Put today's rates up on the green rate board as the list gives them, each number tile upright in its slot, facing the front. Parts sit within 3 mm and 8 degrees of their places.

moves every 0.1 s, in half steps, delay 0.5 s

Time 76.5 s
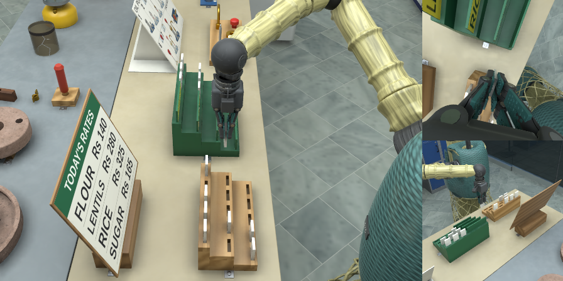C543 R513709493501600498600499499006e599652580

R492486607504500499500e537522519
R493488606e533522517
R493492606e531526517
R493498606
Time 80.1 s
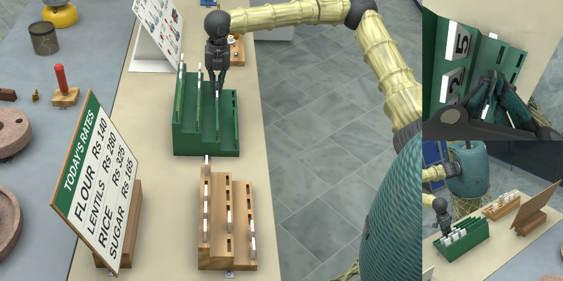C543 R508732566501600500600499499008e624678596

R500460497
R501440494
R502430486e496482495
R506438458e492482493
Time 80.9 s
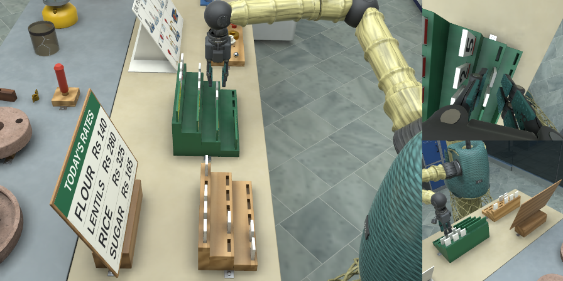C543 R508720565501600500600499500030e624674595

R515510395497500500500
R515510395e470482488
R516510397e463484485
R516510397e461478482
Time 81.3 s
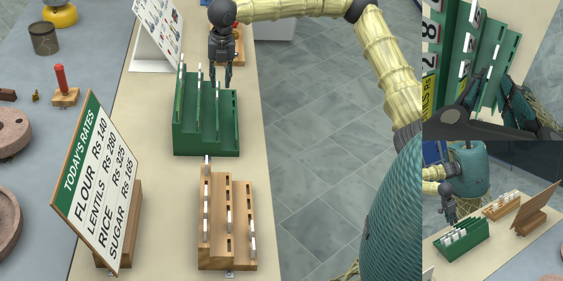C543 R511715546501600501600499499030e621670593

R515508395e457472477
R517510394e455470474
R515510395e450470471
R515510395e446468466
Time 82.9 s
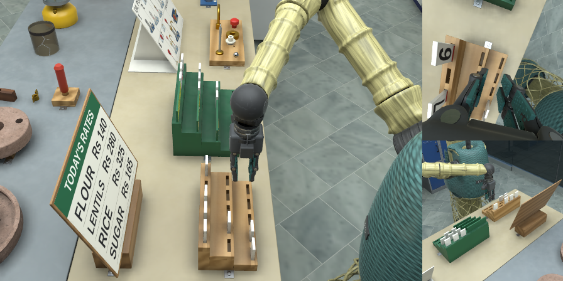C543 R526724454501600500600499499030e576642560

R506524452e468498462
R504522472e478504481
R501518489
R500510497498500501500
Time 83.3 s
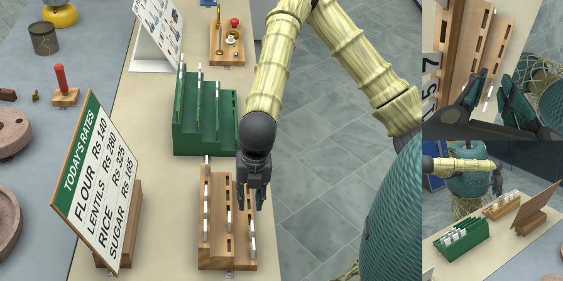C543 R529727433501600500600499499030e563637544

hold
hold
hold
hold
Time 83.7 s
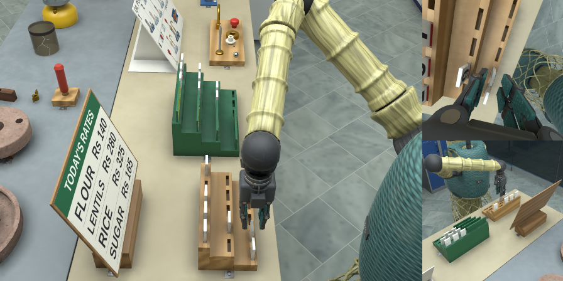C543 R530731426501600500600499499030e558637537

R500502500
hold
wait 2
R500522500500500500493
R500542500500500500488
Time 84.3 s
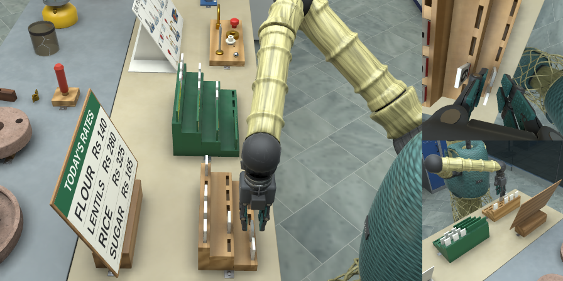C543 R530732426501600499600499499030e558637538

R499540498
R500526500e489514499
R503512500
R500504500
hold
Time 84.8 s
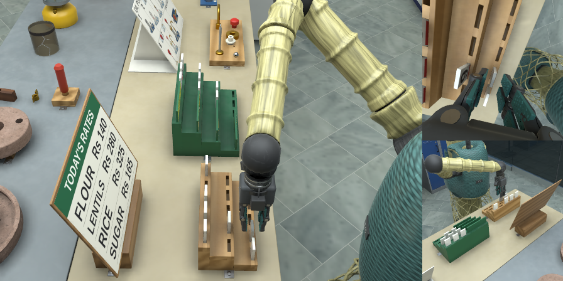C543 R530735426501600499600499499020e556639537

R502500499500500500482
hold
R500498500
hold
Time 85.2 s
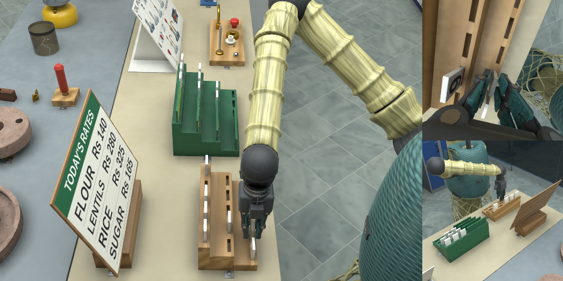C543 R530740426501600499600499499018e554640537

R500496500
R500482500
R500464500
R499444511e526484518
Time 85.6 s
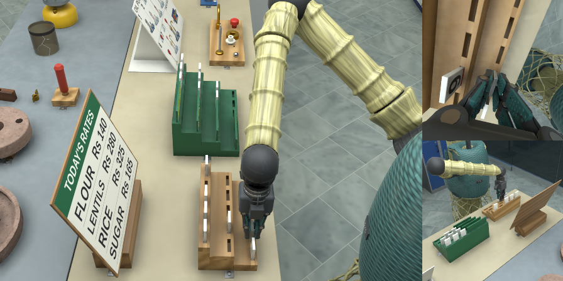C543 R530740426501600499600499499006e555640537

R498432527e538486534
R493436553e551492554
R488446580e561504569
R486462594e563518578
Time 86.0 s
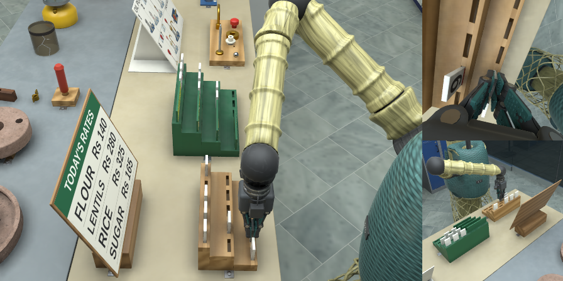C543 R530738426501600499600499499006e556638537

R487476601e563524575
R485482602e564528574
R485484602e564530567
R486486604e565530561
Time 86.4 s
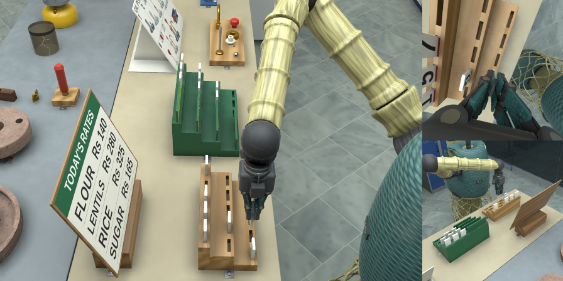C543 R528724435500600499600500499006e568637549

R486486604e562534558
R485486602e560534552
R484486603e558532546
R484486603e557532542
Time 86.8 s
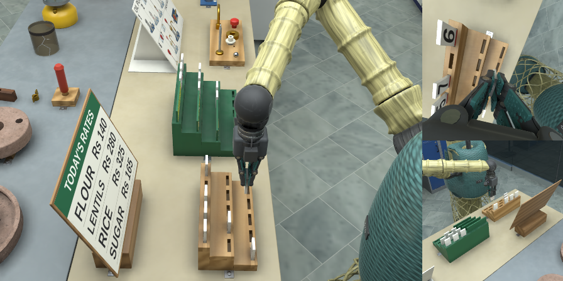C543 R525718460500600498600500499006e582644566

R485486602e555532539
R487486601e551532534
R485484602e546530527
R486486604e547528525
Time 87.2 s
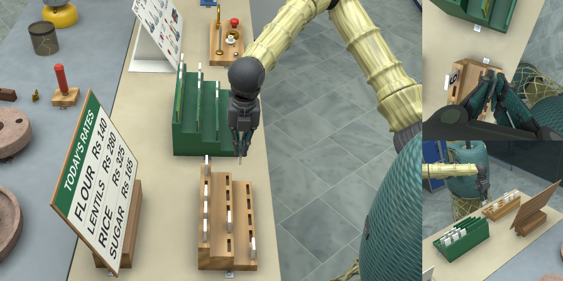C543 R522715481501600498600499499006e597652578

R486486604e545526523
R484486603e535526519
R484484603e529524515
R485484602e527520512
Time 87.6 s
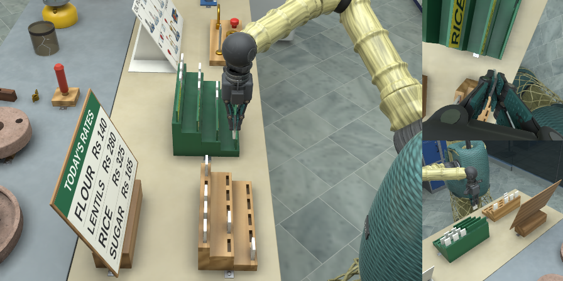C543 R519711507501600498600499499006e609659587

R485486602503500500500e526516511
R484486603e520516510
R485486602e516514508
R485488602e515514506
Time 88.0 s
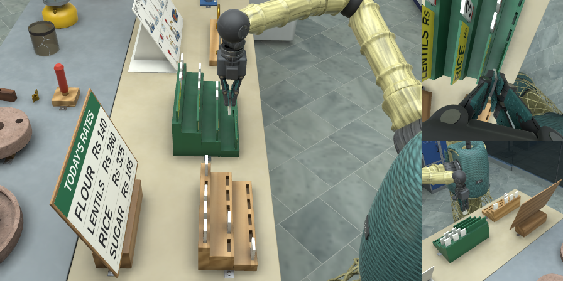C543 R515708530501600498600499499006e618665591

R485496602e509514505
R486518597e508518507
R486542587
R489562561
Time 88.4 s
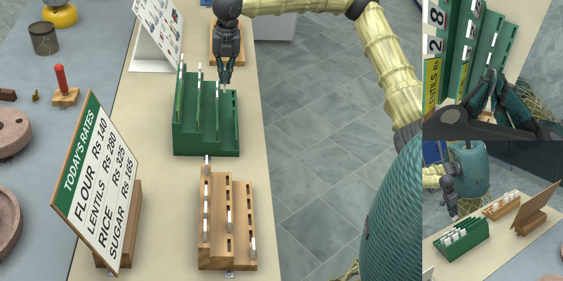C543 R513705550501600498600499499006e623669594

R492570536
R497566515
R498554504
R500536500
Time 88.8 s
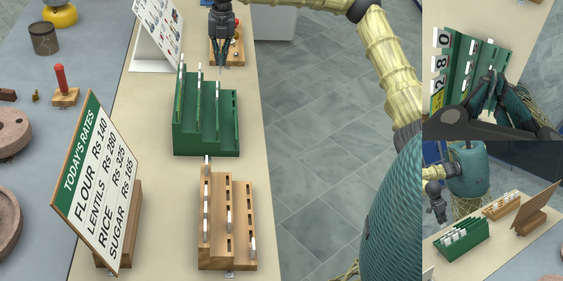C543 R510708574501600499600499499006e625673595

R499522498
hold
hold
hold
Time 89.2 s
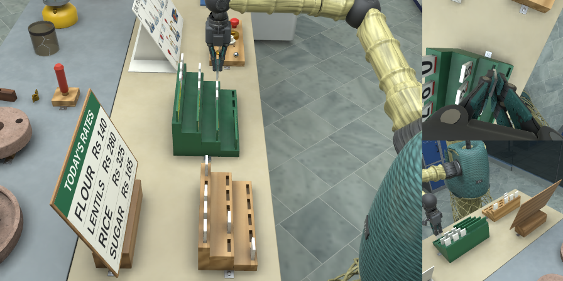C543 R509721579501600500600499499006e627677597

R502500499
hold
hold
R500504497502500499500
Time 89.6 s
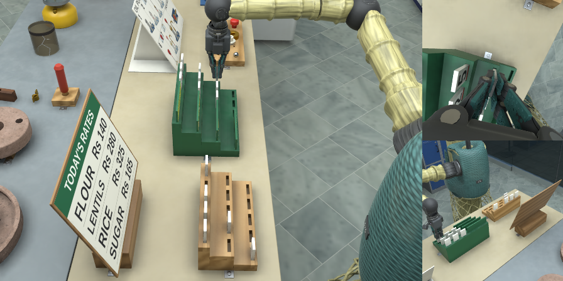C543 R508726580500600500600500499006e627678597

R500512497
R500520497e500512503
R502524499
R500520500
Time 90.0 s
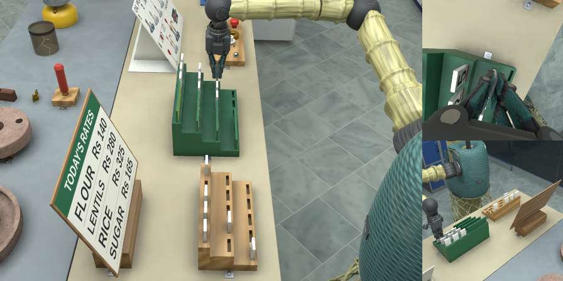C543 R509726580500600500600500499006e627678597

R499512498
R500506497
hold
hold
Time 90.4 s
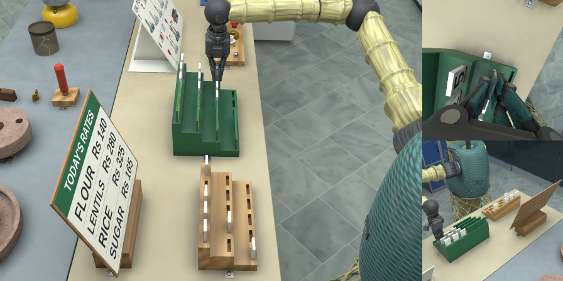C543 R509731580501600500600499499006e627680597

hold
R500502500500500500524
hold
hold
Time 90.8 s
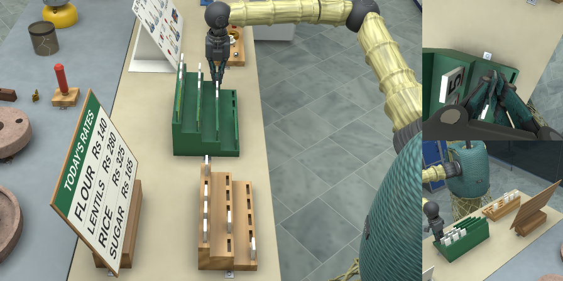C543 R509732579501600500600499499006e627681597

hold
hold
hold
R499488498
R500470497
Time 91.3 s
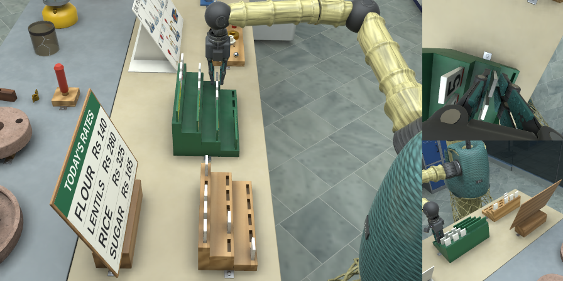C543 R509732580501600500600499499030e627681597

R501450494
R501430492
R499422476e487478493
R497426447
R496446422
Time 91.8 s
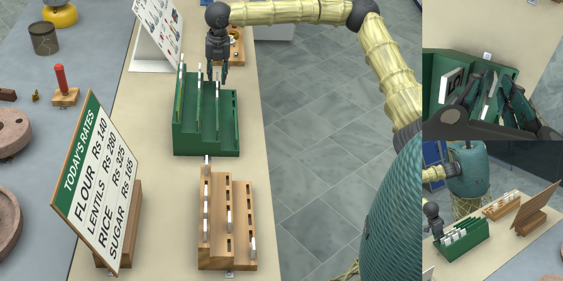C543 R509730580501600500600499499030e627680597

R494472404
R495490395
R494498394e466476486
R494500394e461480485
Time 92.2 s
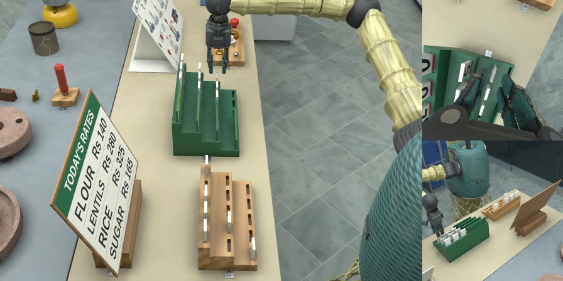C543 R508714574500600500600500499030e625675596

R493500392e458476482
R494498391e456472479
R494498391e455472477
R493498392e452470474
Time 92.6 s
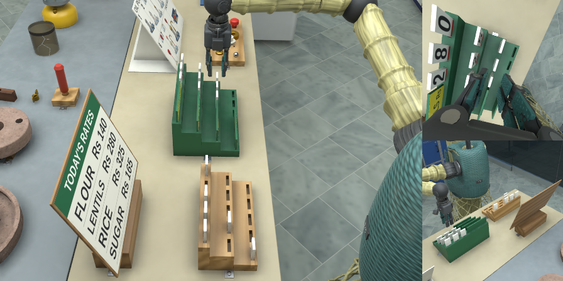C543 R507710551501600501600499499030e619668593

R494500394e450470471
R493500392e447470467
R494500391e445468461
R494500391e444468460
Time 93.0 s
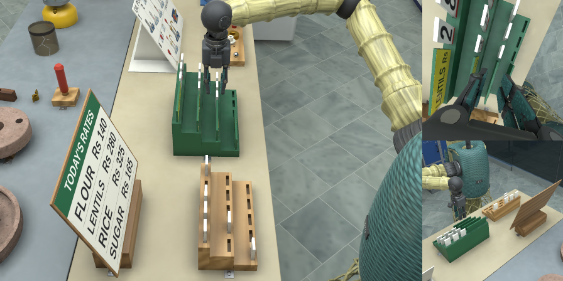C543 R506709528501600501600499499030e609662588

R494498394e443468455
R493498392e441468452
R493498392e440470448
R493498392e442470444
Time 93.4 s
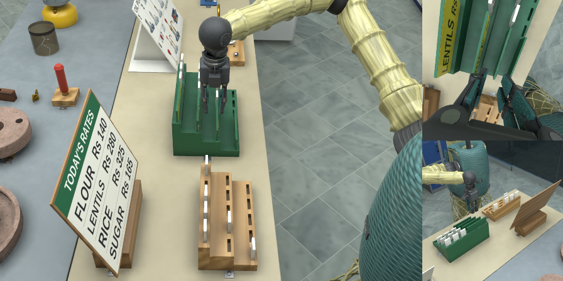C543 R505709504501600501600499499030e597654580

R494500391e442472441
R494500391e442472438
R493498392e443474435
R493498392e443478433
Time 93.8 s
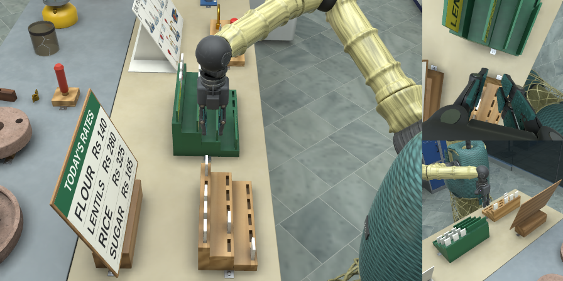C543 R503709480501600501600499499030e584647569

R494500394497500500500e445480429
R494500394e448480426
R493500392e450482422
R494502396e454486424
